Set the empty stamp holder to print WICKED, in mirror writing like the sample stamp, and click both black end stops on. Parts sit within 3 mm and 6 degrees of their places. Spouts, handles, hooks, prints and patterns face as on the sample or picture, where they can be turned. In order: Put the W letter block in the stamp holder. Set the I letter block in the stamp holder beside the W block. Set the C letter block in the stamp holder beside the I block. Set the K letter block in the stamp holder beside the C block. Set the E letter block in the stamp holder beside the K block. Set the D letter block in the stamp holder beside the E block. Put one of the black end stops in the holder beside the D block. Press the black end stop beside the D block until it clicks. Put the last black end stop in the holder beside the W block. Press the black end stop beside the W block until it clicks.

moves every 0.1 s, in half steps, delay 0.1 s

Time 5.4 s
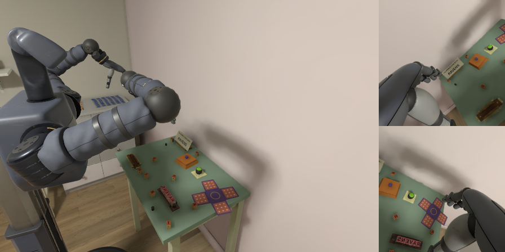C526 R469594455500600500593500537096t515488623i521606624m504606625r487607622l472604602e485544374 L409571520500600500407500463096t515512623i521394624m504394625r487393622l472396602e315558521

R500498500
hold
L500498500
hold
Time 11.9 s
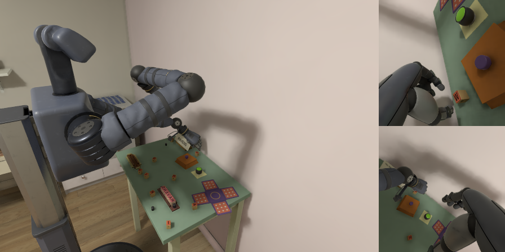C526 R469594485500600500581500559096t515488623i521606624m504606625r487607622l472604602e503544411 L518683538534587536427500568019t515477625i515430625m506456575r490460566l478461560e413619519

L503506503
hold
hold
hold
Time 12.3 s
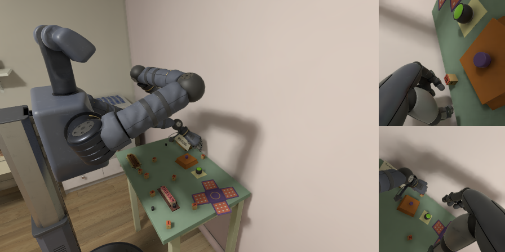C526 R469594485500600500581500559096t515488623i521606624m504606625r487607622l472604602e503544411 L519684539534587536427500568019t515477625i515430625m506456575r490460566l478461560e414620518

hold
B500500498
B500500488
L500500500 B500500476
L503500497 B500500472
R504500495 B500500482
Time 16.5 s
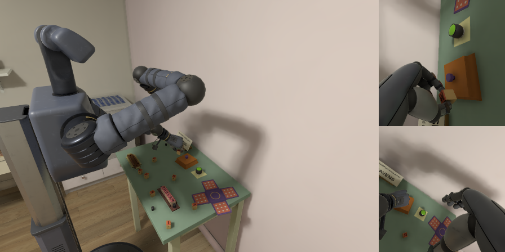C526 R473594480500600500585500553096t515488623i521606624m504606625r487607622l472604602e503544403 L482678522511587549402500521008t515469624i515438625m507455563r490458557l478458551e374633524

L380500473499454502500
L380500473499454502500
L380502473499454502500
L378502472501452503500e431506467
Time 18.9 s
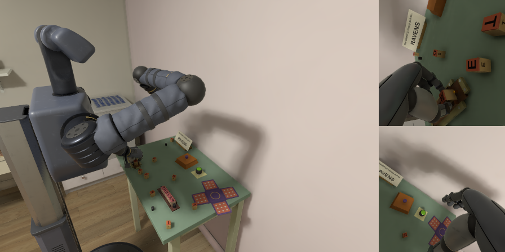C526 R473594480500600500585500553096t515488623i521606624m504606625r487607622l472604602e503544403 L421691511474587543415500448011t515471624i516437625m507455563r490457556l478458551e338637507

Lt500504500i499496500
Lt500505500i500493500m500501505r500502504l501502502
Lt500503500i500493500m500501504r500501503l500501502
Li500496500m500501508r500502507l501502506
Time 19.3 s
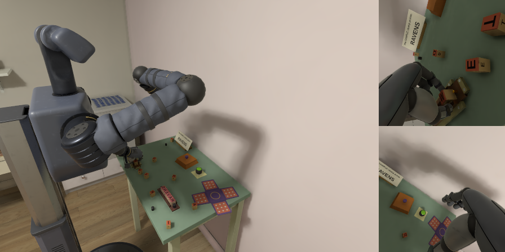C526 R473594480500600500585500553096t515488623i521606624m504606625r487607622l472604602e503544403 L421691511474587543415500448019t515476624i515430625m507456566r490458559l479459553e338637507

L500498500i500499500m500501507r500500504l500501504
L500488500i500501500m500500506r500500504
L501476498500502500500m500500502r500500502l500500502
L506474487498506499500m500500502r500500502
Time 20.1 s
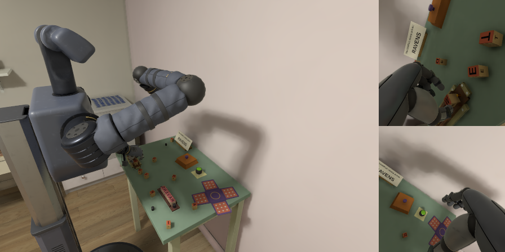C526 R473594480500600500585500553096t515488623i521606624m504606625r487607622l472604602e503544403 L425685503481588543408500461019t515477624i515429625m507457574r490459565l478461559e340637508

L558498395484556497500e530516499
L561498392484558497500e540518501
L561498392484558497500e550520502
L563500392483560501500
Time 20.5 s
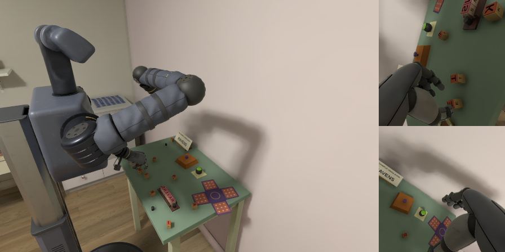C526 R473594480500600500585500553096t515488623i521606624m504606625r487607622l472604602e503544403 L438684480500593537400499500019t515477624i515429625m507457574r490460566l479461559e348641508

L563500392482560503500
L565498391484560503500
L565498391484558505500
L565500391485558508500
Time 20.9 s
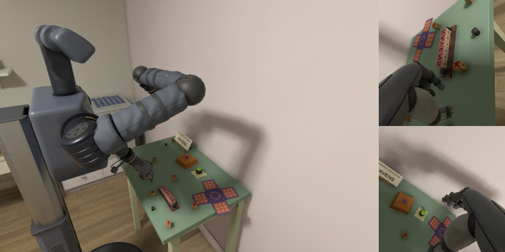C526 R473594480500600500585500553096t515488623i521606624m504606625r487607622l472604602e503544403 L453684453511597522412499548019t515477624i515429625m507457574r490460566l479461560e367646507

L565500393484560510500
L567498394486560510500
L569498392488560511500
L568500390489558513500
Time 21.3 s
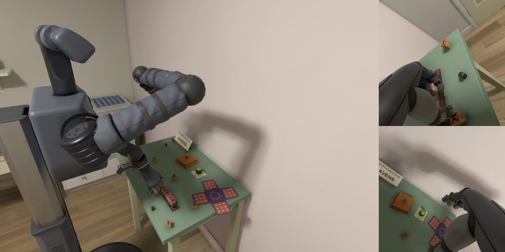C526 R473594480500600500585500553096t515488623i521606624m504606625r487607622l472604602e503544403 L465684433511599510437499577019t515477624i515429625m507457574r490460566l479461560e394645502

L567498392491558514500
L561498404492552512500
L550498418494544511500e605458442
L535498440495532509500e583454458
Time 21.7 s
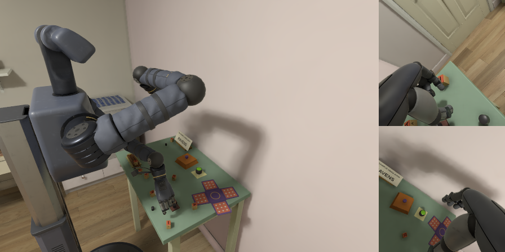C526 R473594480500600500585500553096t515488623i521606624m504606625r487607622l472604602e503544403 L477685410504600502472499596019t515477624i515429625m507457574r490460566l479461560e420638489

L526498460496520505500e561458474
L515500480499510504500e538472487
L507500492499506502500e521484494
L501498496e508492501
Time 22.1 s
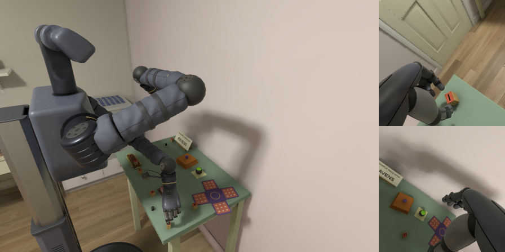C526 R473594480500600500585500553096t515488623i521606624m504606625r487607622l472604602e503544403 L482684403500600501486499599019t515477624i515429625m507457574r490460566l479461560e429631485

hold
hold
hold
L501514498500502500500
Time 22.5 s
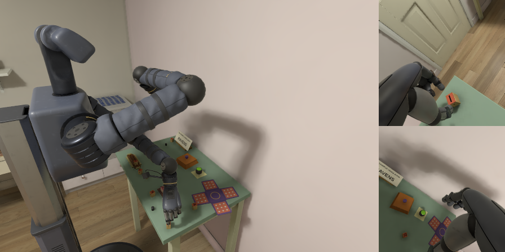C526 R473594480500600500585500553096t515488623i521606624m504606625r487607622l472604602e503544403 L482684402500600500487500599019t515477624i515429625m507457574r490460566l479461560e430631486

L501526496
L501530496
L501526498t500496500i500504500
L500520500t500489500i500511500
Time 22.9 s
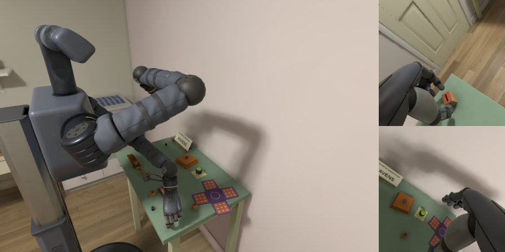C526 R473594480500600500585500553096t515488623i521606624m504606625r487607622l472604602e503544403 L482690402500600500487500599018t515476624i515430625m507457574r490460566l479461560e429632483

L500514500t501495499i501504499
L500506500t500498500i500502500
Lt501497499i501504499
Lt501489497i501512497m500500497r500500498l500500498
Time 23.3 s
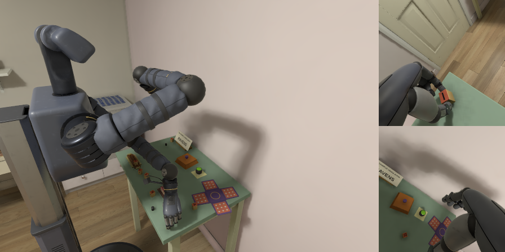C526 R473594480500600500585500553096t515488623i521606624m504606625r487607622l472604602e503544403 L482692402500600500488500599010t515471624i515435625m507457574r490460566l479461560e428633483

Lt502483495i503518495r500500497
Lt502482494i503518494m500500497l500500497
Lm500500497r500500497
L500496500m500500497r500500497l501499498
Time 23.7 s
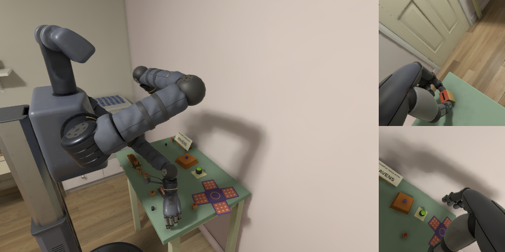C526 R473594480500600500585500553096t515488623i521606624m504606625r487607622l472604602e503544403 L482692402500600500487500599007t515469624i516437625m507456570r490460562l479460556e428633483

L500480500m500500497l501499498
L499462502m500500497r500500497l501499498
L492458512500496500500e506482534
L483462526500488500500m500500497r500499497l500500498e494486549
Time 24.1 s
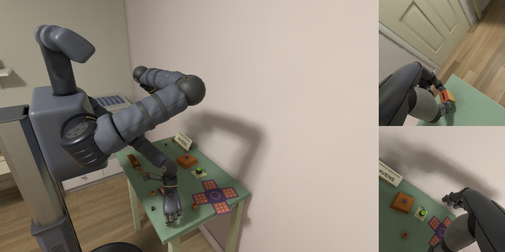C526 R473594480500600500585500553096t515488623i521606624m504606625r487607622l472604602e503544403 L482685403500600500486500599007t515469624i516437625m507456567r490460560l479459554e429631486

L472474548500476500500
L458484568500466500500m500500497r499499498l499500498
L448492588499456502500
L442496599499448502500
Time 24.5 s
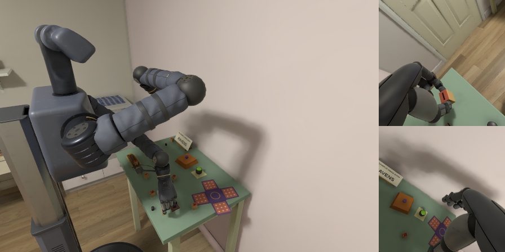C526 R473594480500600500585500553096t515488623i521606624m504606625r487607622l472604602e503544403 L474681417500600500463500593007t515469624i516437625m507456564r490459557l478459552e418633502

L438500604500446500500m500499499r500499499l500499499
L436502603500446500500
L436502603500446500500
L438500604502446501500
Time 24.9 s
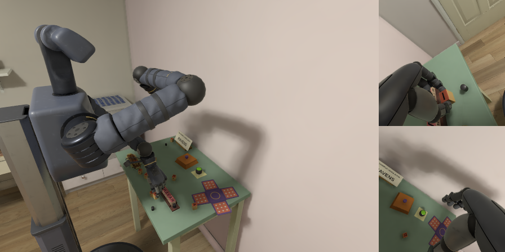C526 R473594480500600500585500553096t515488623i521606624m504606625r487607622l472604602e503544403 L461681439501600499429501571008t515469624i516437625m507455563r490458556l478458551e392635518

L438500604501448503500
L439500602499448502500
L439502602500446500500
L438502604502446501500
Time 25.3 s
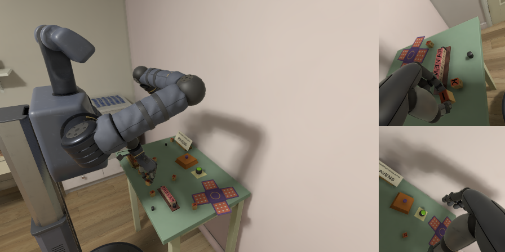C526 R473594480500600500585500553096t515488623i521606624m504606625r487607622l472604602e503544403 L448681462500600499407501538008t515469624i516437625m507455563r490458556l478458551e366631525

L438502604502446501500
L438500604500446500500e407440520
L438500604500446500500
L440502605501446503500
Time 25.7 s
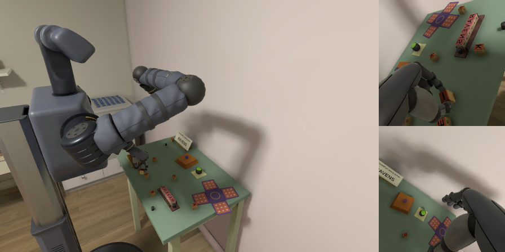C526 R473594480500600500585500553096t515488623i521606624m504606625r487607622l472604602e503544403 L435681485500600500400500498008t515469624i516437625m507455563r490458556l478458551e345619530

L439502602501448503500
L440500600500448500500
L447502590500452500500
L456504576502460501500
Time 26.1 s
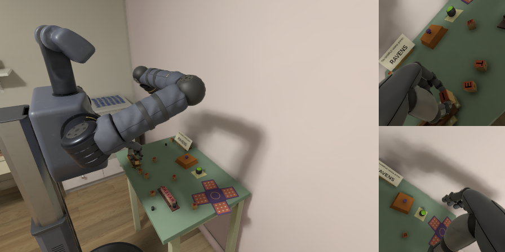C526 R473594480500600500585500553096t515488623i521606624m504606625r487607622l472604602e503544403 L423681506500600499408500462008t515469624i516437625m507455563r490458556l478458551e334603533

L467506556502470501500
L477506539500480500500
L487504521500488500500
L494502511
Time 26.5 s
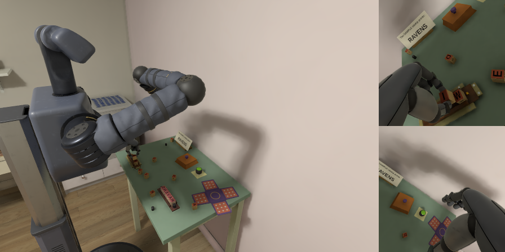C526 R473594480500600500585500553096t515488623i521606624m504606625r487607622l472604602e503544403 L418682516500600500415500447008t515469624i516437625m507455563r490458556l478458551e331597534

hold
hold
hold
L501510498500496500500
L499520497500494500500
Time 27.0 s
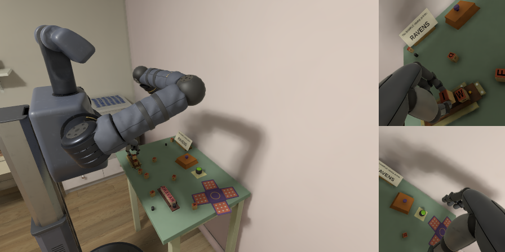C526 R473594480500600500585500553096t515488623i521606624m504606625r487607622l472604602e503544403 L418683516500600500416500446008t515469624i516437625m507455563r490458556l478458551e331598533

L499524497
L500520500500498500500
L503518499
L500514500
